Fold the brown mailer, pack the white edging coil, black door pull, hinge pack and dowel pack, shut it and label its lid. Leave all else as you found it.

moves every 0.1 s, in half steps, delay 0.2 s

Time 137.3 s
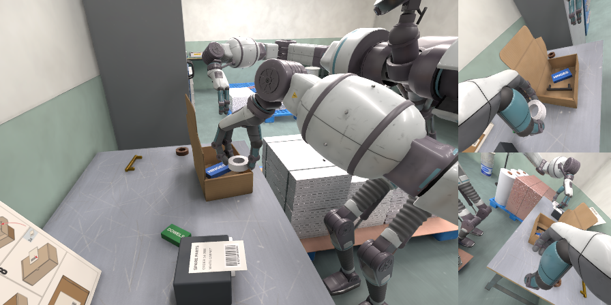C527 R496580528500600501517501402061t521517653i530599654m506599654e581526612 L507579403500600500580500441049t521480653i530411654m505411655e601556302

L465522611502514501500e423514570
L466522612502514501500e427516574
L466522609501514503500e431512576
L467522610501514503500
L466524609501514503500
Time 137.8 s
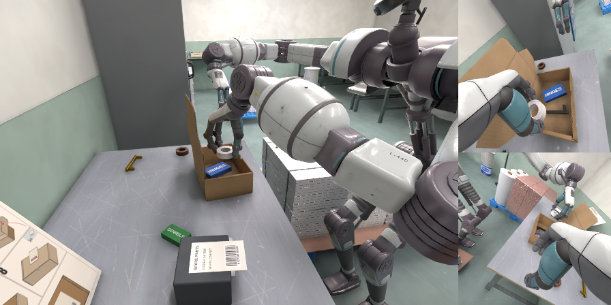C527 R496580528500600501517501402061t521517653i530599654m506599654e581526612 L498584432501600500572500431049t521480653i530411654m505411655e579560320

L468526605502512501500
L476548582500510500500
L482572554e483530543
L492588523501502503500
L497586505
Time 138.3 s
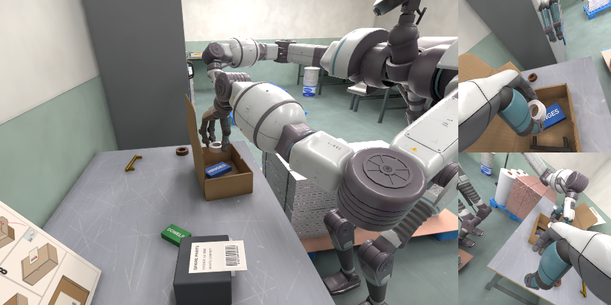C527 R496580528500600500517500402061t521517653i530599654m506599654e581526612 L490593457501600500565499424049t521480653i530411654m505411655e565564340

L500570496
L499548497
L500532500
L500524500
L501514498
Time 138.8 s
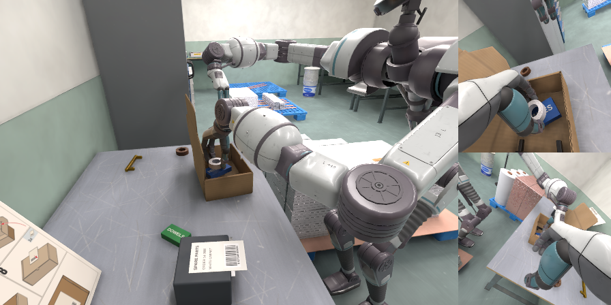C527 R496580528500600500517500402061t521517653i530599654m506599654e581526612 L490610458500600500564500423049t521480653i530411654m505411655e567573343

hold
hold
hold
Lt502488499i499507499m501505499
Lt500496500i500502500m500502500
Lt500501500i501500500m500499500
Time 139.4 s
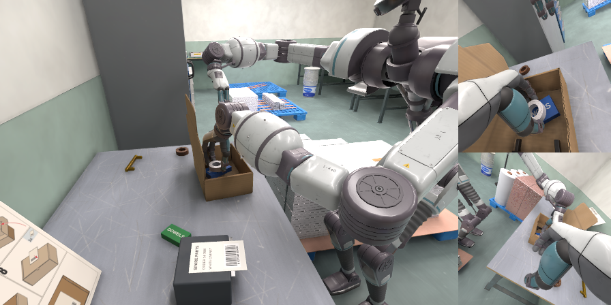C527 R496580528500600500517500402061t521517653i530599654m506599654e581526612 L490613458500600500564501423049t521480653i530411654m505411655e568575343

Li500499500
Lm500499500
Lt500501500i500499500m500499500
Lt500503500i500497500m500497500
Lt500506500i500491500m500492500
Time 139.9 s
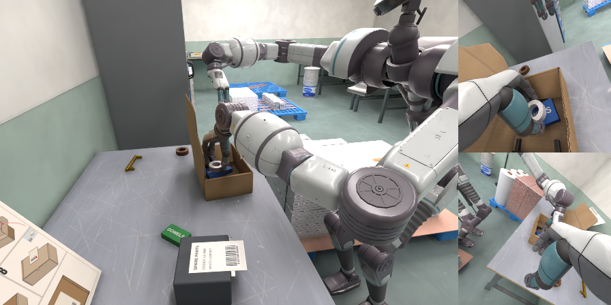C527 R496580528500600500517500402061t521517653i530599654m506599654e581526612 L490613458500600500564501423052t522482653i530409655m506409655e568575343

Lt500508500i500485500m500489500
Lt500509500i499481500m500488500
Lt500509500i499480499m500488500
Lt500510500i499480498m500489500
Lt500510500i500481497m500489499
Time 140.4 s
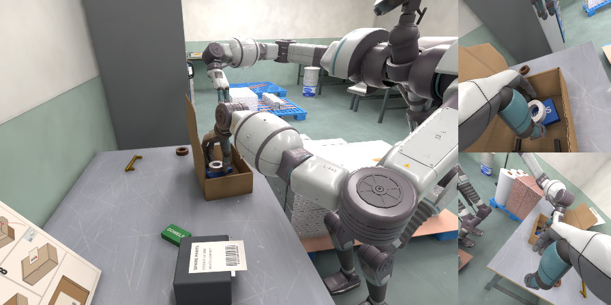C527 R496580528500600500517500402061t521517653i530599654m506599654e581526612 L490613458500600500564501423073t521490653i530396655m506397655e568575343

Lt500511500i500482497m500489500
Lt500507500i501487498m500492500
Lt500502500i501493499
Li501499500
Li500502501
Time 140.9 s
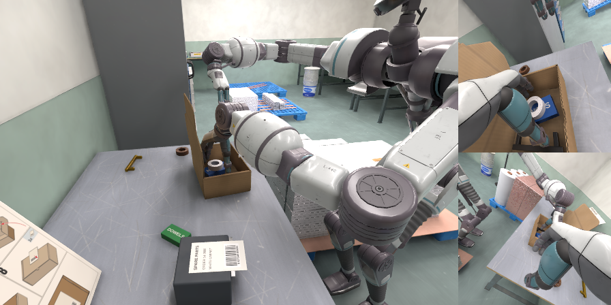C527 R496580528500600500517500402061t521517653i530599654m506599654e581526612 L490613458500600500564500423113t521507653i529368652m505379655e568575343

Li500505501
Li500506502
L500498500i501506501
L500482500i501505501
L500460500
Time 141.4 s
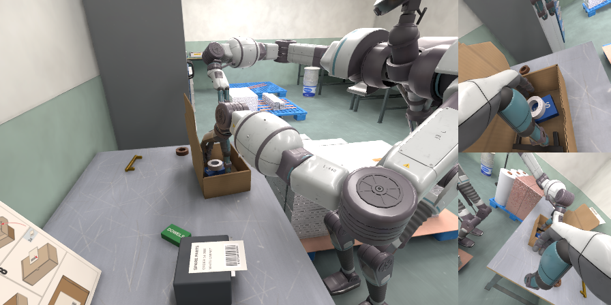C527 R496580528500600500517500402061t521517653i530599654m506599654e581526612 L490613458500600500564501423109t521505654i529374654m505379655e568575343

L499428502i500502500e483456498
L499402502i500501500
L500386500
L500386500
L498384499e476432503
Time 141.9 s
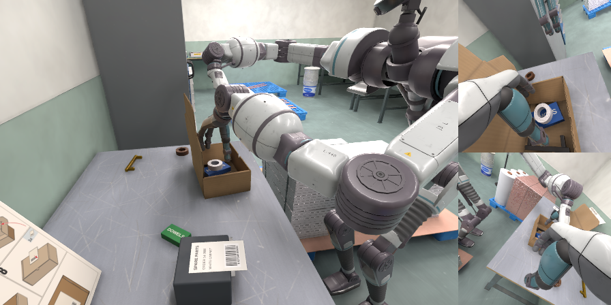C527 R496580528500600500517500402061t521517653i530599654m506599654e581526612 L490597458499600500564501423106t521506654i530379654m505379655e565568342

L500384500
L500382500
L500382500
L499384497
L498386492e486430508
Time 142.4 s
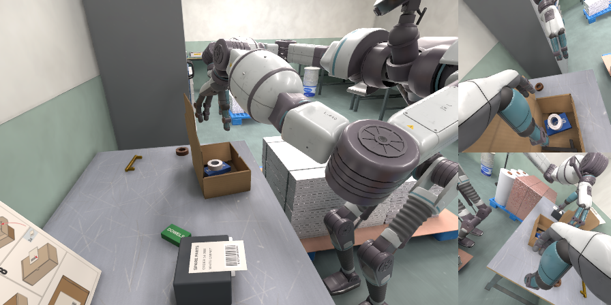C527 R496580528500600500517500402061t521517653i530599654m506599654e581526612 L490567458499600500564501423106t521506654i530379654m505379655e559552343

L491392475e494432499
L485400453500498500500e503440486
L479424427500494500500e514460471
L471446407500490500500e523474458
L467472393501488498500e529486452
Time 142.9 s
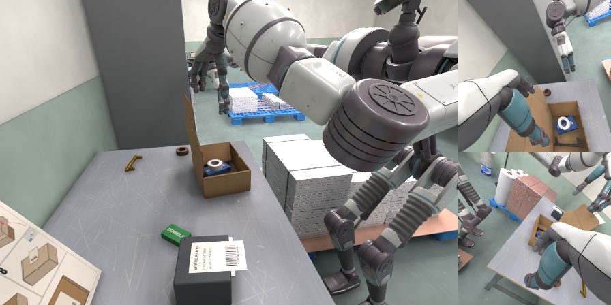C527 R496580528500600500517500402061t521517653i530599654m506599654e581526612 L488540452499600500565501424106t521506654i530379654m505379655e557536344

L465490390501488498500
L465498390498488499500
L466504390498490499500
L466510390500490500500
L467524393499488502500
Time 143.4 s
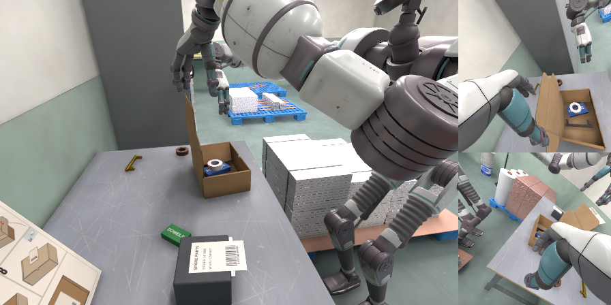C527 R496580528500600500517500401061t521517653i530599654m506599654e581526612 L480535428500600501571500430106t521506654i530379654m505379655e564532332

L469542399499488502500e534518459
L471560407498490499500
L475580420498494499500
L480592437500496500500
L484602450499496502500
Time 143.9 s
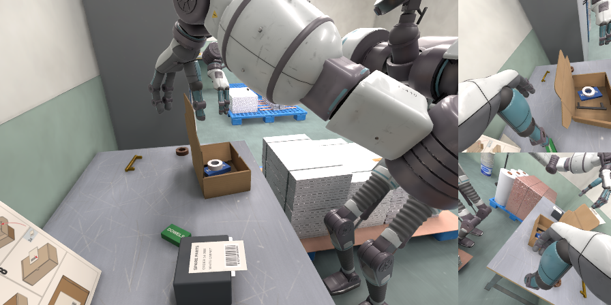C527 R496580528500600500517500401061t521517653i530599654m506599654e581526612 L472544399500600501578500437106t521506654i530379654m505379655e572537322

L487606457499496502500e529550480
L488608459499496502500e527548483
L488608459500496500500e526548487
L487610461500496500500
L487608461500496500500
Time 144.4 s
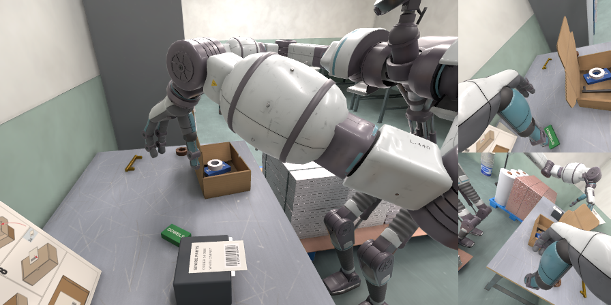C527 R496580528500600500517500402061t521517653i530599654m506599654e581526612 L468568388500600500580500440106t521506654i530379654m505379655e580550317

L489604462500496500500
L491600463
L491580470499498502500e518530496
L493556480499498502500
L497526489
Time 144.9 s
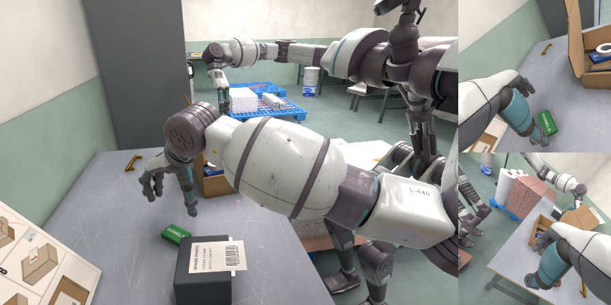C527 R496580528500600500517500402061t521517653i530599654m506599654e581526612 L465597377500600501582500442106t521506654i530379654m505379655e585563315

hold
hold
hold
hold
L500516500t500498500i500504500m500503500
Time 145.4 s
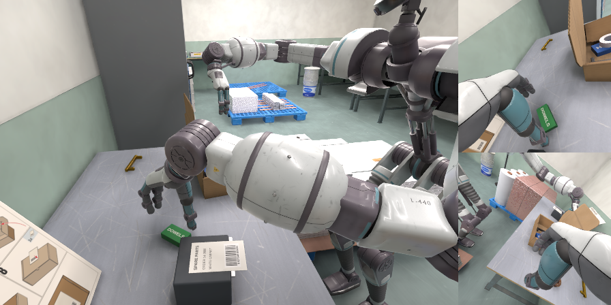C527 R496580528500600500517500402061t521517653i530599654m506599654e581526612 L464602375500600500582501443106t521506654i530379655m505379655e587566315

L500534500t500496500i500505500m500504500
L498552499i500505500m500504500
L499554497t500497500i500505500m500505500
L499550497t500497500i500505500m500505500
L500538500t500497500i500505500m500505500
L500530500t500497500i500505500m500505500
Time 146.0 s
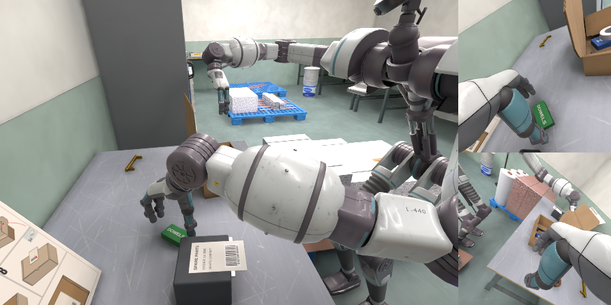C527 R496580528500600500517500402061t521517653i530599654m506599654e581526612 L464609375500600500582500443098t521502654i530385655m505383655e588570316

L502526501t500497500i500506500m500505500
L500516500t500497500i500505500m500505500
Lt500497500i500505500m500505500
Lt500497500i500505500m500505500
Lt500497500i500505500m500505500
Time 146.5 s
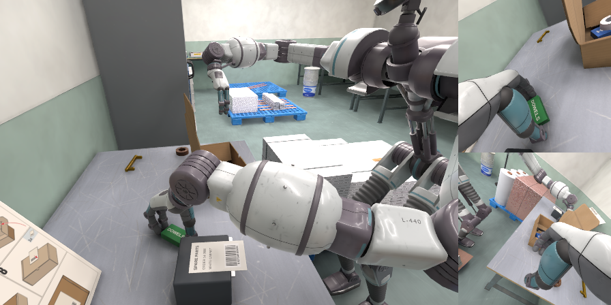C527 R496580528500600500517500402061t521517653i530599654m506599654e581526612 L464618375500600500582500443083t521496654i530394654m506392655e589574317

Lt500497500i500505500m500505500
Lt500497500i500505500m500505500
Lt500497500i500505500m500505500
Lt500497500i500505500m500506500
Lt500501500i500499500m500506500
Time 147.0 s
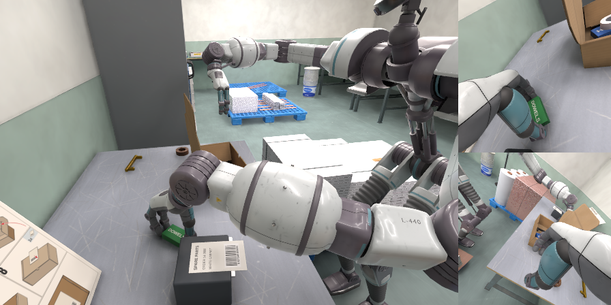C527 R496580528500600500517500402061t521517653i530599654m506599654e581526612 L464618375500600500582501443071t521492654i530402655m506400655e589574317

Li500499500m500501500
Lt500494500i500504500m500501499
L500498500t500487500i500508499m500502499
L500486500t501483499i500510498m500505498
L500470500i500509499m500505499e497480494
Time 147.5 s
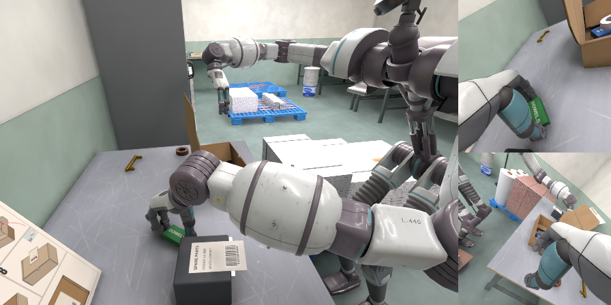C527 R496580528500600500517500402061t521517653i530599654m506599654e581526612 L464618375500600500582501443069t521493654i530403655m506404655e589574317

L500448500t501484499i500511499m500506499
L500432500
L500434500
L500446500
L500474500
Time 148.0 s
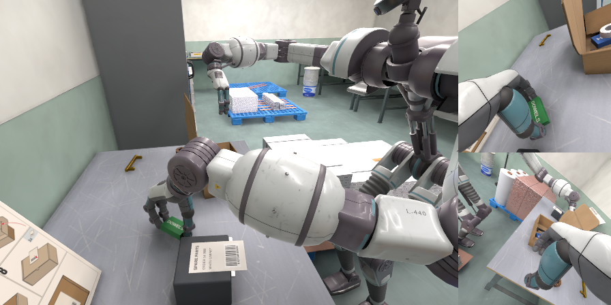C527 R496580528500600500517500402061t521517653i530599654m506599654e581526612 L464611375499600500582501443064t522490653i530405655m506405654e588569316

L500490500
hold
hold
L518494505
L537488511
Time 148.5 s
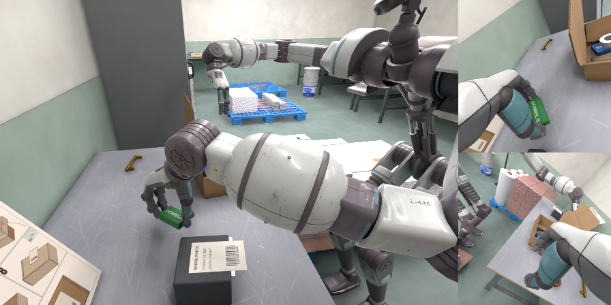C527 R496580528500600500517500402061t521517653i530599654m506599654e581526612 L464602375500600500582500443064t522490653i530406655m506405654e587566315

L567478519e540494465
L590472524e551492457
L604468527e559494455
L608468532e557492458
L606468535
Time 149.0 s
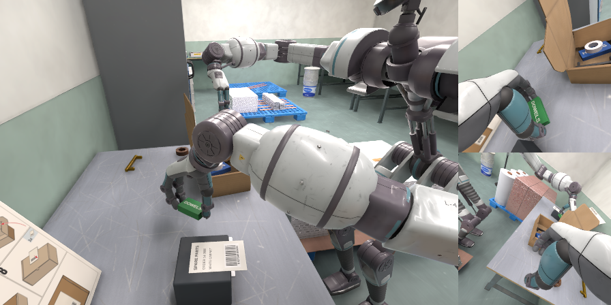C527 R496580528500600500517500402061t521517653i530599654m506599654e581526612 L478597379499600500582501443064t522490653i530406655m506405654e594565309

L603468540
L599472552
L593476564502504496500
L581482581502510496500e497496501
L568486592499518497500e478496511
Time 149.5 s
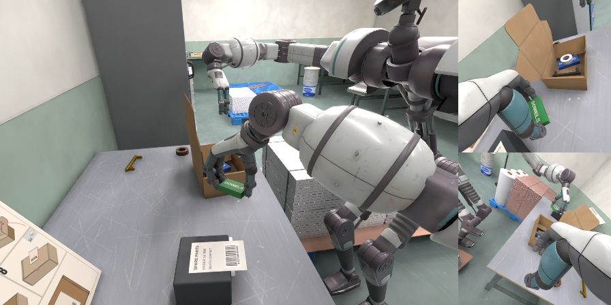C527 R496580528500600500517500401061t521517653i530599654m506599654e581526612 L505590390498600500582501443064t522490653i530406655m506405654e607564300

L553492604499522497500e457500524
L541496609501522498500
L536500613501520498500
L532500613501520498500
L525500614501522498500
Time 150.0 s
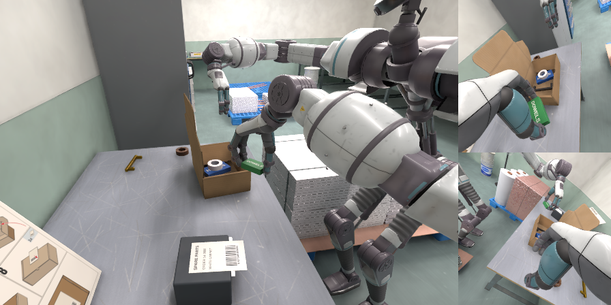C527 R496580528500600500517500402061t521517653i530599654m506599654e581526612 L519587414499600500572500431064t522490653i530406655m506405654e601564304

L514502612501524498500
L490502611502524501500e422504571
L462502602502522501500
L432504583500518500500
L410506565500516500500
